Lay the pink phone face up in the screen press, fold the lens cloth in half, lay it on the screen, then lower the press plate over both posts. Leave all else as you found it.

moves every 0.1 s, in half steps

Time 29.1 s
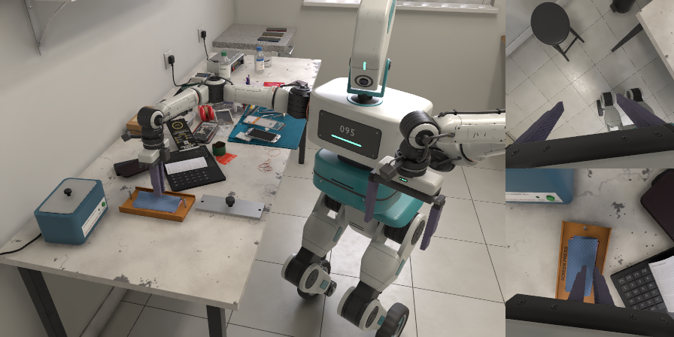C533 R420706529498600493524507597016e464644595 L580667432500600500427500568128e655601435

R535432498e505476512
R565444491503500499500
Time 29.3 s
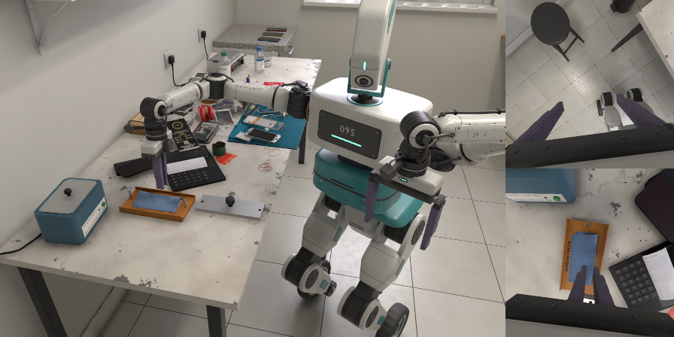C533 R425699528498600493524507597016e465641596 L580667432500600500427500568128e655601435

R590468487505500498500
R601490482
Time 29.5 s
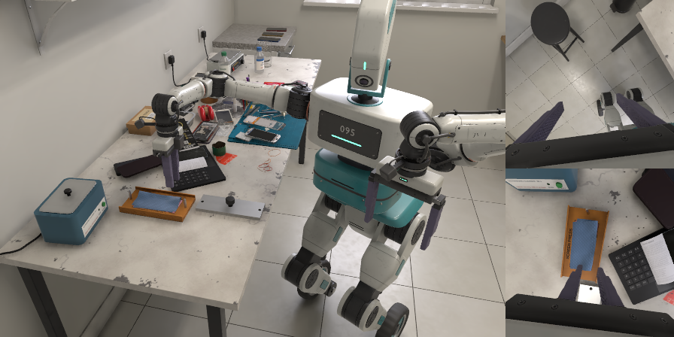C533 R435696527498600495524505597047e466640598 L580667432500600500427500568128e655601435

R607500480504500497500
R608500481504500497500
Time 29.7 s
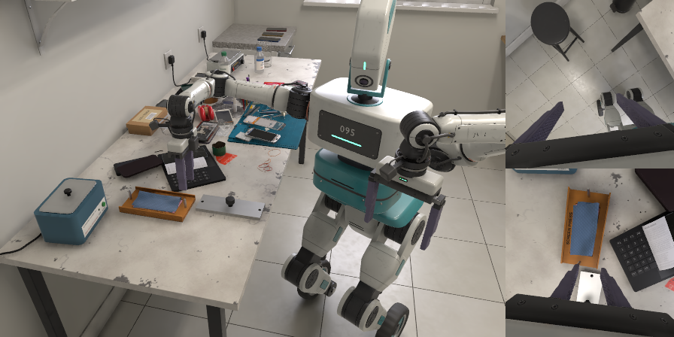C533 R447696525498600496524504597052e466640599 L580667432500600500427500568128e655601435

R608502481504500497500
R608502481504500497500
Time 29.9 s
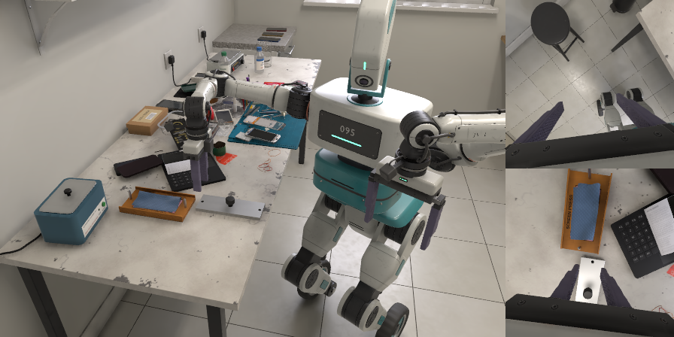C533 R459696523498600497525503597052e466640599 L580667432500600500427500568128e655601435

R609502479505500496500e493486474
R604504481505500496500
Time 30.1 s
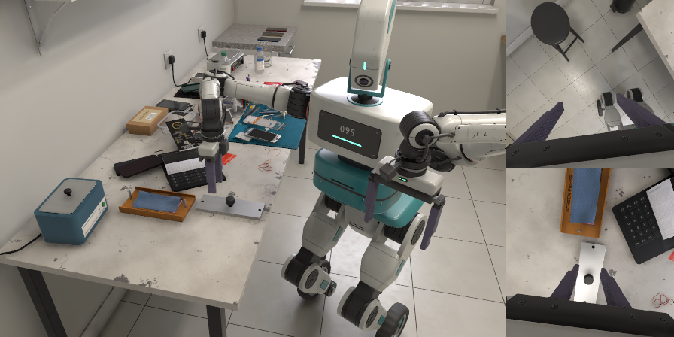C533 R470696521499600499525501597052e465639596 L580667432500600500427500568128e655601435

R574518486
R542530492501500498500
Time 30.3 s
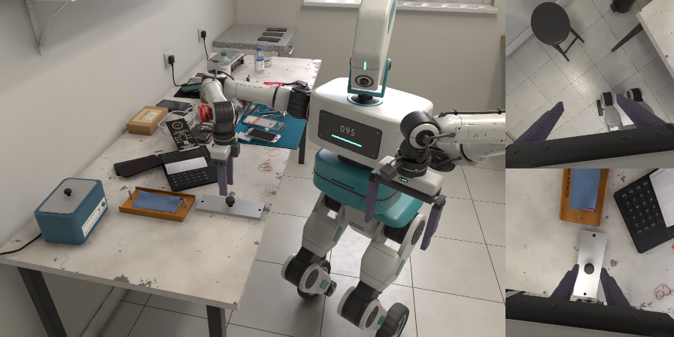C533 R477698520499600500525500597052e464638594 L580667432500600500427500568128e655601435

R517524497
hold
